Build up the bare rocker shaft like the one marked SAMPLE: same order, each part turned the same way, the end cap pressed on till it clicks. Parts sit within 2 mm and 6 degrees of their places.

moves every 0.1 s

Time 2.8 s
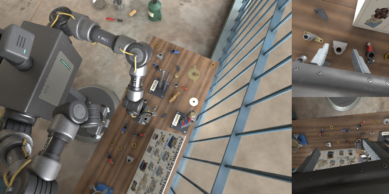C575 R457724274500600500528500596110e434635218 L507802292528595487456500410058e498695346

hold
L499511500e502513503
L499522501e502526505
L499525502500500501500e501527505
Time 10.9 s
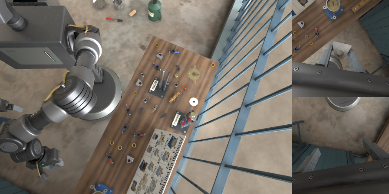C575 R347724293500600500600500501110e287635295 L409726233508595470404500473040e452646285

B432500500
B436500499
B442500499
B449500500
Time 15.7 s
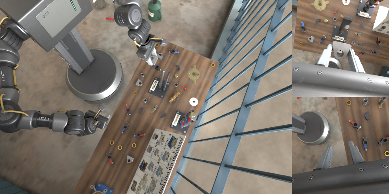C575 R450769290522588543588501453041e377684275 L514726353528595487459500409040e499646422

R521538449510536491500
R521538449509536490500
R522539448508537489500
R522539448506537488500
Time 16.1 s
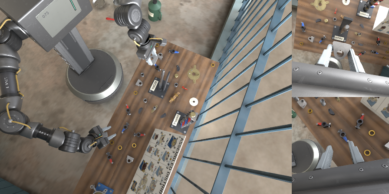C575 R459786268553577534552501415041e370705273 L514726353528595487459500409040e499646422

R521537450504535487500
R519534453503534487500
R515526462502527489500
R511518473500520492500
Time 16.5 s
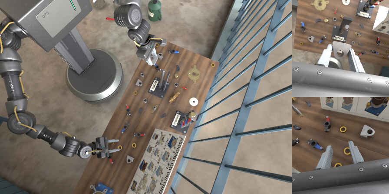C575 R466800250574567510513501401041e366723275 L514726353528595487459500409040e498646422

R508508486499511495500
R504501496
hold
hold
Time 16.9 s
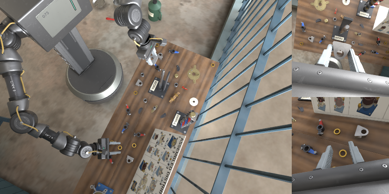C575 R467801248576564505506500400041e366727277 L514726354528595487459500409040e498646422

hold
hold
hold
R501499501
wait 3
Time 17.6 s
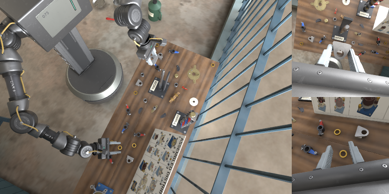C575 R468801248576564505506500400041e366727277 L514726354528595487459500409040e498646422

R500511500 L510505494500500500507
R500522501 L520510487
R500526501 L527515482
R500522499 L529515481
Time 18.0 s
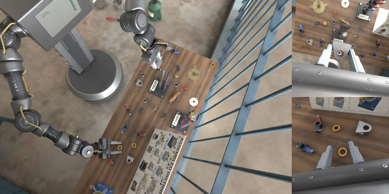C575 R468808249576564505506500400041e369731279 L521730349527595487459500409041e499650418

R500514500 L525513484
R500506501500500500460 L517509489
R500502501 L509507494
R501500500 L503508498
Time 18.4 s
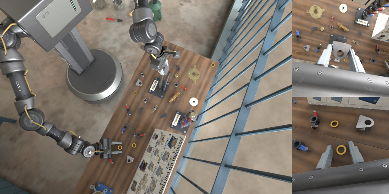C575 R468812249576564505507500400041e371734280 L529735344528595487459500409041e498656412

L501512500
R501500500 L500516500500500499500
L500518500498500495500
L500519500495500490500
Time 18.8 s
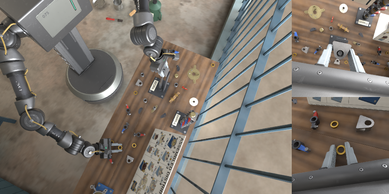C575 R468812249576564505507500400024e371734281 L530741344531594486459500409041e500660412

L501519500491500482500
L502518500488500475500e502505499
L502517500487500473500e497510490
L502519500488500475500e499525484
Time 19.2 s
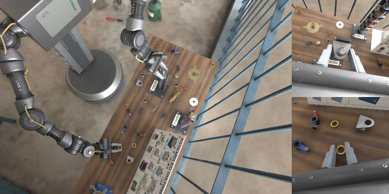C575 R468812249576564505507500400024e372734281 L530749343560575473459500409041e501663411

L501527500492500483500e501533484
L500537500495500490500e500536484
L500546500e504542490
L500553500500500500500e508549496
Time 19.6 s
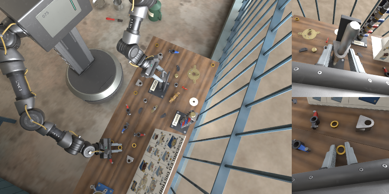C575 R468812249576564505507500400024e372734281 L531764343572561467459500409041e502679405

L500557500e509555501
L500557500500501501500e507552502
L500556500501501502500e503549504
L499553500e500546504
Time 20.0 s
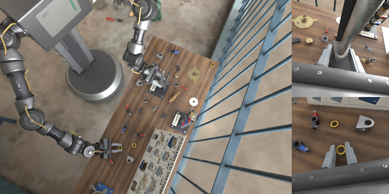C575 R468812249576564505507500400024e372734281 L531788343570563468458500409041e505701406

L499548500500500501500e497541503
L499539500500500501500e498534505
L499528500e498526505
L500517500
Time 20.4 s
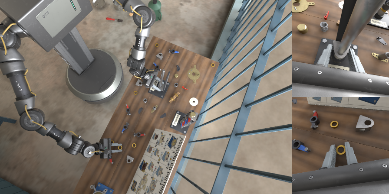C575 R468812249576564505506500400024e371734281 L530806343570564468458500409041e504716407

L500508500
hold
L499500500
hold
R500498500 L500500500500500500510
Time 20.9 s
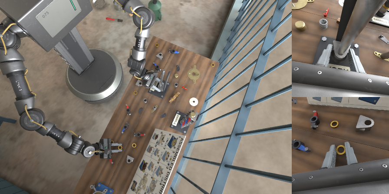C575 R468812249576564505507500400024e371734281 L530807343570564468458500409041e503718407

R501486501 L500500500500500500508
R502472503 L498499501
R507464513 L491491505
R513461525 L483483509
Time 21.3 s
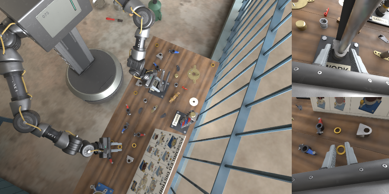C575 R469802251576564505506500400024e367728277 L529806344569564468458500409049e504717408

R519461538 L481478512500501500500
R523463545501500500500e501481494 L485475514500503500500
R526463549 L496468519500507500500
R526463550 L508461524500512500500e530460536
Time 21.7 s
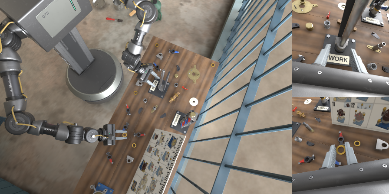C575 R478786269576564505506500400024e366720275 L523795350568564464453500412049e509711413

R527462550 L514453528500516500500e533447551
R527462550 L515446529500518500500
R526462549 L514444528500519500500e528451576
R525462549 L513442526500520500500e523467587
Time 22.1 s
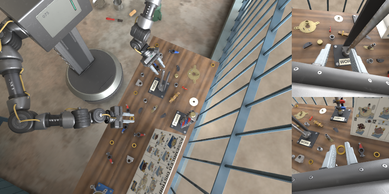C575 R489770290577564505506500400024e375714275 L528774362557564449433500426049e522689438

R526462549 L512440524500520500500
R526463549 L512439523500520500500
R525464549 L511439521500519500500
R525464548 L510440520500519501500
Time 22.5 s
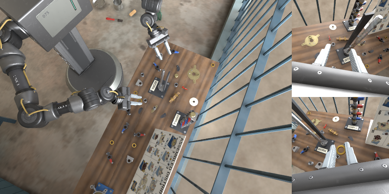C575 R500754311577564505506500400024e390706280 L533749372540565435415500447049e524678472

R526462549 L510441520500519501500e488481557
R525463548 L510448519500517500500e487483545
R524465546 L508458515499513500500
R522468543 L505470510499509500500
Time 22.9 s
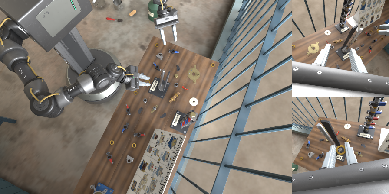C575 R511738332577564505506500400024e408695291 L537726380523564427405500470049e519671491

R517474533 L503485504500505500500
R512481523 L501495501
R506491511
R502497504
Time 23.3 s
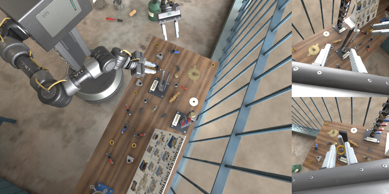C575 R516730343576564505506500400024e417689299 L538722381520564426403500474049e518670494

hold
hold
hold
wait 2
R499501499500501500500
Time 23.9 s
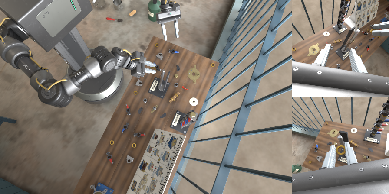C575 R516730343576564505506500400024e417689299 L538722381520564426404500474049e518670494

hold
R499500500
hold
hold
R515503501500499500504
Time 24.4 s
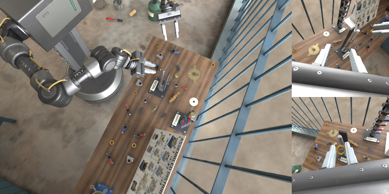C575 R516730343577564504505500400024e417689299 L538722381520564426404500474049e518670494

R529506503
R533507504
R527506503499500500500
R516506502
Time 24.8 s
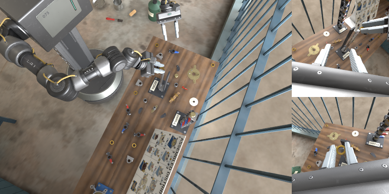C575 R528733344576565505506500400024e423690307 L538723381520564426404500474049e518670494

R504508501
R499513499
R499521499 L499500499
R500536500
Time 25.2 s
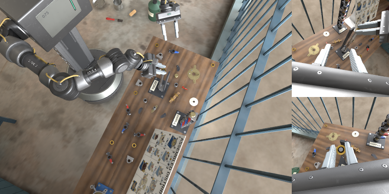C575 R530738344577564504506500400024e424694308 L537722381520564426404500474049e518670494

R499550500
R498556500
R499558500
R499560500
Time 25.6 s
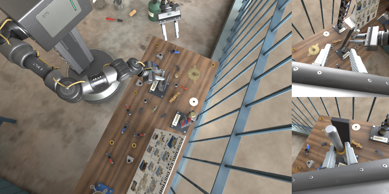C575 R530761344576565505506500400024e424709308 L537723381520564426404500474049e518670494

R499559500
R499560500
R499558500
R498553500
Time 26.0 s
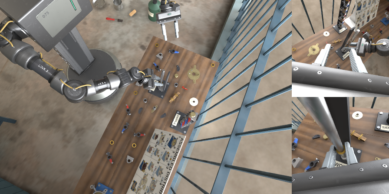C575 R530787344576565505506500400024e423724312 L538723381520564426404500474049e518670494

R499545500
R499531500
R499519501
R499508500
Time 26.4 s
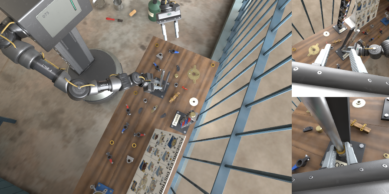C575 R529801344576564504506500400023e422733317 L538723381520564426404500474049e518670494

R499503500
hold
hold
R499500500500500501510 L492515497500500500490
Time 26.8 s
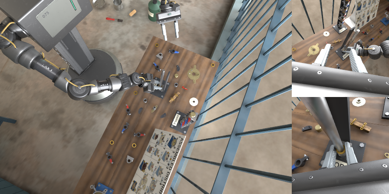C575 R529802344576564505506500400023e422733317 L537723381520564426404500474049e518670494

R497498500500500501508 L484532494
R489491499 L477547491500501500500
R480483497e487488475 L472556489e510523482
R474481493500501500500e483487470 L469561488500501500500e511527477
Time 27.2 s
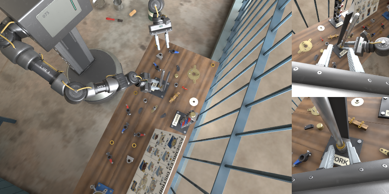C575 R523797344576565504506500400031e420731312 L527744376519564426403500475039e521678488

R471484486500503500540e480490471 L469560488e510533475
R468493471501508500540e474496470 L470560489e509538474
R466500455500513500540 L470561489500501500500e508542472
R463505446500515500540 L470561489e504547474
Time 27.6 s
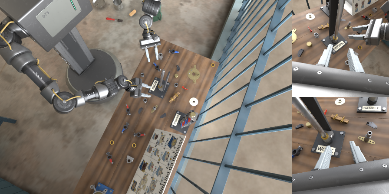C575 R510795329576565494492500400054e409728299 L514770371518565426403500476039e525693477

R462506444500516500540 L470561488e501550474
R461507443500516500527 L471559489e497551475
R462506444500516500500 L473554490499501500500e493549477
R461506444500517500500 L478544492
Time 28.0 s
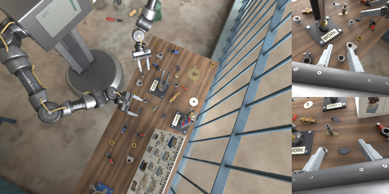C575 R493798305572565476468500405089e393729287 L502795367518565426403499477039e524715466

R462505445500516500500 L485530494
R463506445500516500500 L492516497
R466505450500514500500 L498505499500500499500
R472504461500511500500
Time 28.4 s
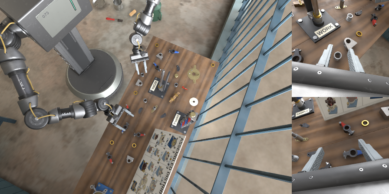C575 R478800282565565461449500414089e379730281 L500801365518564426403500477039e522722462

R480502472499508500500
R490501486499505500500
hold
hold
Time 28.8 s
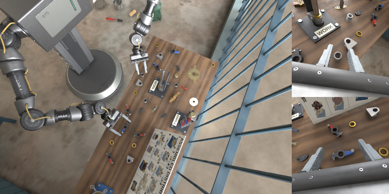C575 R474800277563564457444500417089e374730280 L500801365518564426403500477039e522722462

hold
R500501500
R500507500 L500506501
R500517501 L500517501
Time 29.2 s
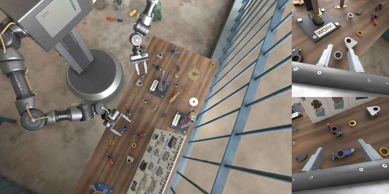C575 R474803277563565457444500417089e375730280 L500802366518564426403500477039e522723462

R500524502 L500524501
R500523501 L500523501
R499518500 L500517501
R500510500 L500510500
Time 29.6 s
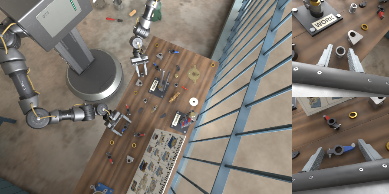C575 R474812277563565457444500417089e376735282 L500811366518565426403500477039e520730462

R500504500500500500460 L500505500499500501461
R500501500500501500460 L500501499
R501501499500501500460 L500500499500500500500
R501501499500500500460
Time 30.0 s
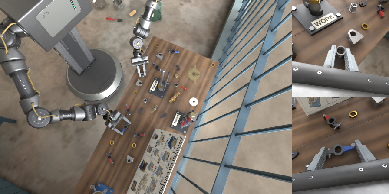C575 R475812277563564456443500418072e377736283 L500812365517564425403499477022e520731462

R500501499500500500490
R499500499500500500490
R499500499500500500490
hold
R500500500
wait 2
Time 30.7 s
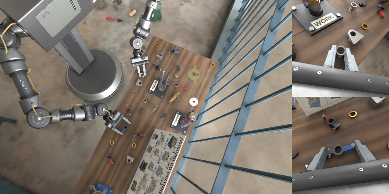C575 R475812277563564456443500418072e377736283 L500812365518564425403500477021e520731461

R500485500 L500485500e505487501
R500468502e497482491 L501469501e508476503
R501453507 L505456506e511465511
R501445513500501500500 L510449512500499500500
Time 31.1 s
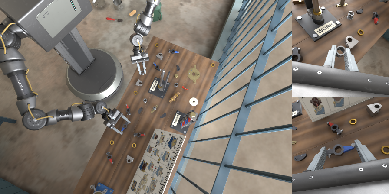C575 R475801278563564457443500418072e375730280 L501800366518564425403500477021e523722464

R501438518 L515444516
R502434521500501501500 L518441519
R501433522500502501500e526472500 L519438520e504446530
R501434523500502500500e536463504 L519438520e500446531
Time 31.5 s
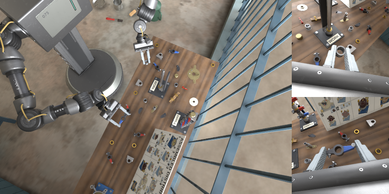C575 R475774287562565456442500418072e380720278 L508775374518564425403500476021e525702476

R502434524500502500500e544440508 L519438521501499500500e495450533
R502434526500502500500e545419513 L519438521e491453534
R501437528500503501500e540404521 L519440521e487458533
R500440532500503501500e533400531 L519441520
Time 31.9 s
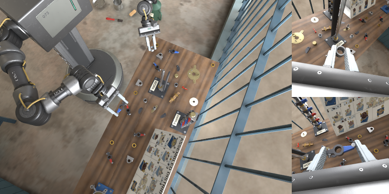C575 R475747298562564455440501420072e396689283 L515750383519564426403500475021e521682491

R500446538e530405544 L518442519500499500500
R500455546500502501500e528415555 L517445518
R500468552500502501500e528426565 L514455515
R500480554500502501500e526438572 L511467511501499500500
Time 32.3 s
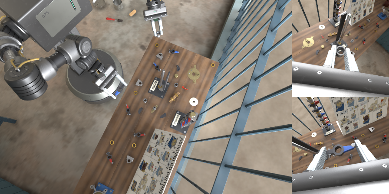C575 R475728316560565453438501422072e408653305 L522727390520564426403500474021e515672503

R500490547e520453568 L506482505
R500495534500501500500e512467555 L502494501
R500498518500501500500e505483532
Re501494511
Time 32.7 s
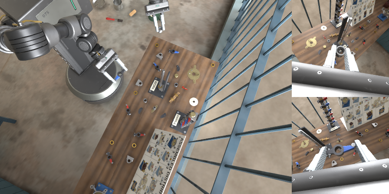C575 R475725332559564451436500423072e414639328 L524723392520565426404500474021e514671505

hold
hold
B500500501
B505500509
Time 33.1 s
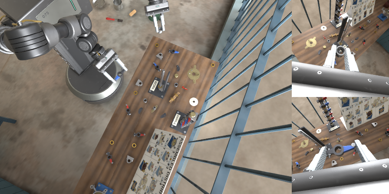C575 R475726331559565452436500423072e414638328 L524723392520565426404500474021e514671505

B515500525
R502501500 L502500500 B525501543
L504502500 B532502556
B535502560
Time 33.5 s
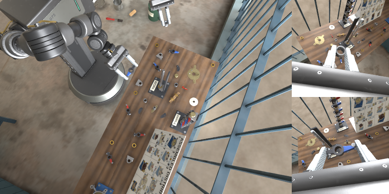C575 R492726338564565459446500416072e432638327 L534722403529565429407500463021e511671514

B533502557
L499499501 B527501547
B519501533
hold
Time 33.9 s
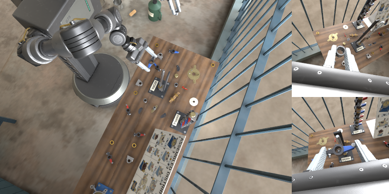C575 R515726349569565468458500409072e456638330 L546723420538565434413500450021e507671526

R496498498 L497498497
L497498498
R498499499
hold
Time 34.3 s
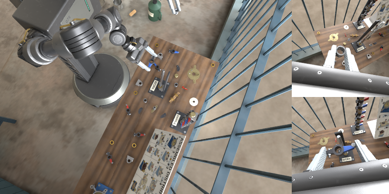C575 R514725349570564468458500409072e456638329 L546722419539565434414500450021e507671526

hold
hold
hold
hold
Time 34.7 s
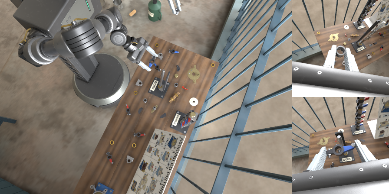C575 R514726349569565468458500409072e456638329 L546723420538565434414500450021e507671526

R509505495500500500504e502503499
R521510490e505509495
R527513488500501500500
R527513487
